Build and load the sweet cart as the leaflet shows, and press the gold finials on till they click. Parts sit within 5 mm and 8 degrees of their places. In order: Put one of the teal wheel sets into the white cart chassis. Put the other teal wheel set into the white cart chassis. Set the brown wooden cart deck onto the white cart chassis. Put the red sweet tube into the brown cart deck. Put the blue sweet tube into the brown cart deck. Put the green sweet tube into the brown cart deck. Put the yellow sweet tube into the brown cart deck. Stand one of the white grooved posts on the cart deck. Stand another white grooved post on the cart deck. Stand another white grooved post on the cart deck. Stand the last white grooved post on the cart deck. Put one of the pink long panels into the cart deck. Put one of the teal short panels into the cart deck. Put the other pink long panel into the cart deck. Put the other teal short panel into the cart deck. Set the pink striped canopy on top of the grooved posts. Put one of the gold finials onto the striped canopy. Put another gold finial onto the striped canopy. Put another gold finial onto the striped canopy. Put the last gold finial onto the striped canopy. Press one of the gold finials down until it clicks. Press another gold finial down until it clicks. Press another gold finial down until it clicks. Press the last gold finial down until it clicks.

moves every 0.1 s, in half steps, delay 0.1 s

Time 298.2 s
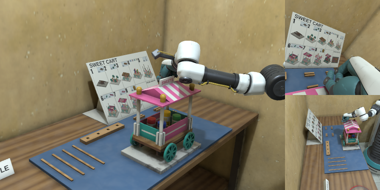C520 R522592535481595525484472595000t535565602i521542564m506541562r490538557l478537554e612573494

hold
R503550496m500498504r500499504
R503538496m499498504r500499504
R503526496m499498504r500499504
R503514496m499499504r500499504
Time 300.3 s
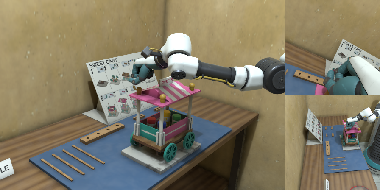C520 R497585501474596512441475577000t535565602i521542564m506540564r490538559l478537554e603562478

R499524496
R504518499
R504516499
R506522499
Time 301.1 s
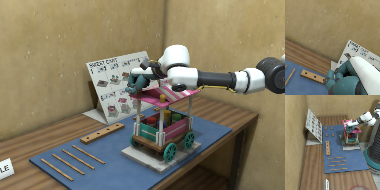C520 R495592499472595512439473574000t535565602i521542564m506540562r490538557l478537554e603562477

R506562501r500499502
hold
Rm499499504r500499503
hold
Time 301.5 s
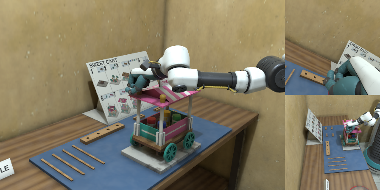C520 R495592499471595513439472574000t535565602i521542564m506541562r490538557l478537554e602561477

R508562499
Rm500499504r500498504
Rm500499505
R508560501
R506546501
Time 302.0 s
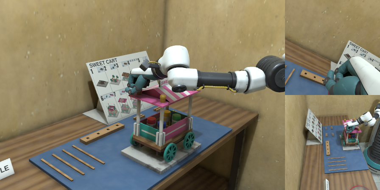C520 R495592499472595513439472574000t535565602i521542564m505540563r490537558l478537554e602561477

R506530501
R504514501
R504496499496500499500
R507476497498494502500r500500501
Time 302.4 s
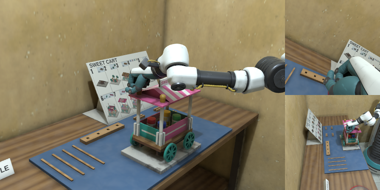C520 R495591499474596511438474574000t535565602i521542564m505540565r490536560l478537554e602562477

R510456492498486502500
R522450480500474502500m500501499r500500499
R536460468500464502500m500501497
R544478459500458502500r500501498
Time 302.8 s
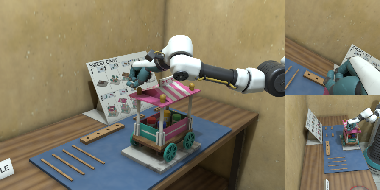C520 R497585496472596507430475567000t535565602i521542564m505540566r490536560l478537554e605565478

R544488457500456500500r500501499
R545498455500456500500r500501499
R547502454500456500500
R551506456500456500500
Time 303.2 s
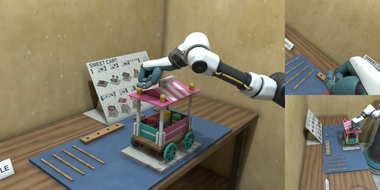C520 R505584488471596499414474543000t535565602i521542564m505540564r490537559l478537554e613574478

R552510461500458500500
R554518469500458500500
R553524479498462500500
R534526490498476498500
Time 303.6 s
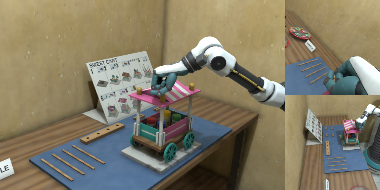C520 R516587481472596491405474517000t535565602i521542564m505540564r490538559l478537554e622582479

R515524495
R503520496500498500500
R503516496
R504520499
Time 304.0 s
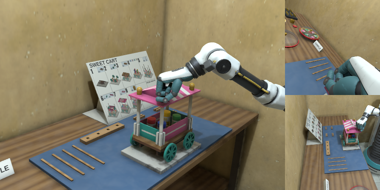C520 R518591480473596488404474509000t535565602i521542564m505541564r490538559l478537554e627585482

R504526499
R504536499
R504544499
R505552497
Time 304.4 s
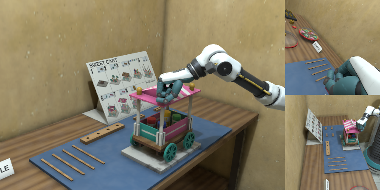C520 R519592480471595489405472509000t535565602i521542564m505541562r490538558l478537554e628585482

R505558497m501499502
Rr500499502
R503558496m500499503
Rm500499504r500499503
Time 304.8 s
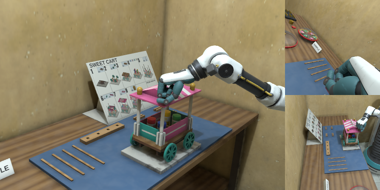C520 R519592480470595491405471509000t535565602i521542564m506541562r490538557l478537554e628586482

R502558498
Rm499498504
Rm499498505r500499504
R504550499
R502536498r500499504
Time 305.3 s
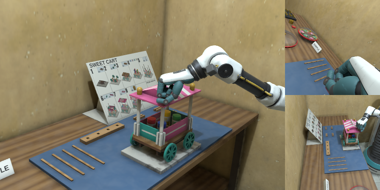C520 R519592480470595491405471509000t535565602i521542564m505540562r490538557l478537554e628586482

R500520498m500499505
R500506500
R502488502
R502468502
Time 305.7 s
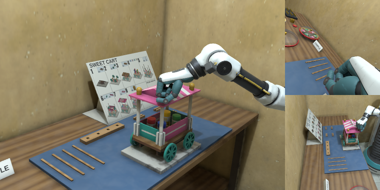C520 R519591480473596490404474509000t535565602i521542564m505539566r490537561l478537554e627585482

R514454513m500499501r500500499
R535450529m500501497r500500498
R560466552
R573482570r500501499
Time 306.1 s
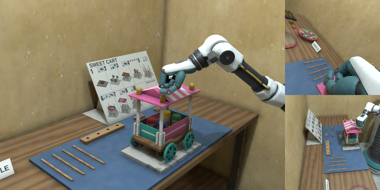C520 R522584484473596489404474510000t535565602i521542564m505540566r490537560l478537554e627585485

R575498581r500501499
R570504582
R565508577
R558512570
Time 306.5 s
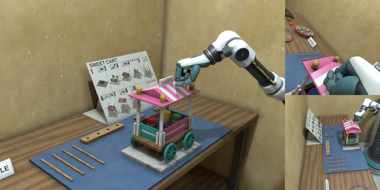C520 R536584500473596488404474510000t535565602i521542564m505540564r490538559l478537554e638588506

R552514560
R544518551
R531520532
R516522515
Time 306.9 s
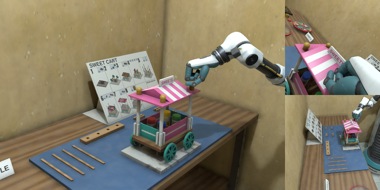C520 R546588512473596488404474510000t535565602i521542564m505540564r490538559l478537554e652582532

R504522501
R498518498
R499516496
R500520500
